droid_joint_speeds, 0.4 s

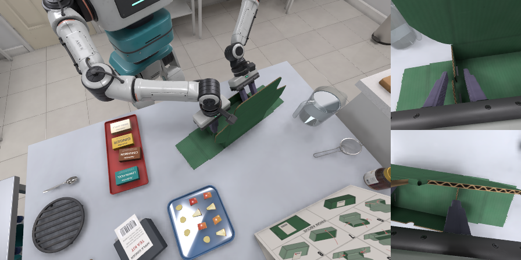R joints 80 14 -86 60 -95 80 51, 577 -62 834, 2 13 -99, -9 -99 -13, 0. L joints 88 35 -121 97 -148 47 92, 610 167 794, 66 -6 -75, -9 -100 0, 40. Torso joints 340. Base. Camera 800 -338 1496, -36 29 -88, 68 73 -4

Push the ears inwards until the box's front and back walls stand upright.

[0.00, 0.00, 0.00, 0.00, 0.00, 0.00, 0.00, 1.00, -0.02, 0.00, 0.00, -0.01, -0.02, -0.01, 0.01, 1.00, 0.000, 0.000, 0.000, 0.000]
